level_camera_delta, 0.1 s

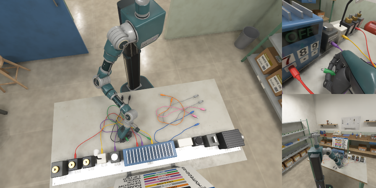R -92 1127 111, 23 91 -34, -83 0 -55, 1, tips 18 34 106, 19 57 108, 7 45 63, -10 41 57, -22 41 51. Base. Camera 1142, 1 92 39, 100 -1 0

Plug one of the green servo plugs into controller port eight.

R506479509503513495499t500503498i500495498m500500500r499501499l500500500 B500500500
